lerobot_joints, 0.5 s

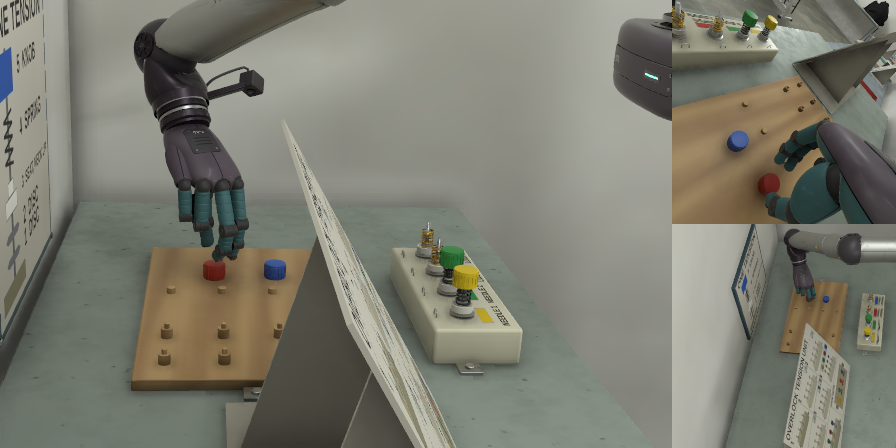R joints -7 92 -54 47 -99 -97 23, 598 -35 43, 0 0 -100, -50 87 1, 33, tips 15 23 124, 24 71 126, 6 71 126, -10 40 66, -21 39 60. Torso joints 842. Base. Camera 511 1062 423, -4 -95 -30, -100 3 5
{"j1.pos": -7.4, "j2.pos": 92.2, "j3.pos": -53.5, "j4.pos": 46.7, "j5.pos": -99.4, "j6.pos": -96.7, "j7.pos": 23.4, "grip.pos": 34, "thumb_x.pos": 14.8, "thumb_y.pos": 23.0, "thumb_z.pos": 124.0, "index_x.pos": 23.7, "index_y.pos": 70.7, "index_z.pos": 125.7, "middle_x.pos": 6.3, "middle_y.pos": 70.6, "middle_z.pos": 125.6, "ring_x.pos": -9.6, "ring_y.pos": 40.1, "ring_z.pos": 66.1, "little_x.pos": -21.2, "little_y.pos": 38.8, "little_z.pos": 59.7, "t1.pos": 842.0, "forward.pos": 0.0, "left.pos": 0.0, "turn_left.pos": 0.0}

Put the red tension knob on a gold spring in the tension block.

{"j1.pos": -6.5, "j2.pos": 95.3, "j3.pos": -52.9, "j4.pos": 43.6, "j5.pos": -98.6, "j6.pos": -94.3, "j7.pos": 24.1, "grip.pos": 35, "thumb_x.pos": 14.2, "thumb_y.pos": 22.5, "thumb_z.pos": 124.7, "index_x.pos": 23.9, "index_y.pos": 70.1, "index_z.pos": 125.7, "middle_x.pos": 6.3, "middle_y.pos": 70.6, "middle_z.pos": 125.6, "ring_x.pos": -9.7, "ring_y.pos": 40.1, "ring_z.pos": 66.3, "little_x.pos": -20.9, "little_y.pos": 38.8, "little_z.pos": 59.7, "t1.pos": 842.0, "forward.pos": 0.0, "left.pos": 0.0, "turn_left.pos": 0.0}
